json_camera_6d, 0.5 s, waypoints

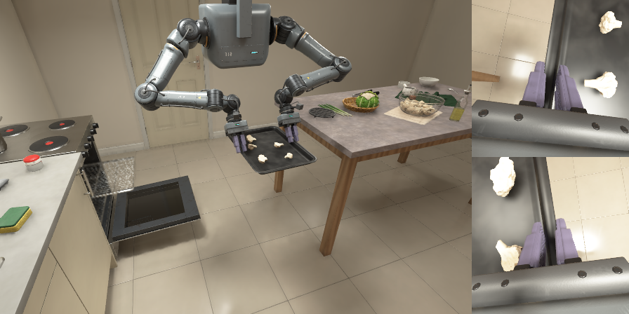R 24 -32 1077, 23 97 -7, -94 20 -28, 19. L 269 -81 1153, 21 98 -7, -94 18 -30, 19. Base. Camera 1542, -1 -86 -52
{"right": {"position": [0.024, -0.032, 1.077], "rotation": [0.261, -0.129, -0.957, -0.938, 0.198, -0.283], "gripper": 0.019}, "left": {"position": [0.269, -0.081, 1.153], "rotation": [0.282, -0.129, -0.951, -0.937, 0.176, -0.302], "gripper": 0.019}, "base": [0.000, 0.000, 0.000]}

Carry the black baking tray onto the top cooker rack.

{"right": {"position": [0.025, -0.032, 1.076], "rotation": [0.272, -0.133, -0.953, -0.938, 0.185, -0.293], "gripper": 0.000}, "left": {"position": [0.269, -0.080, 1.152], "rotation": [0.269, -0.130, -0.954, -0.940, 0.183, -0.289], "gripper": 0.000}, "base": [-0.014, 0.002, -0.055]}
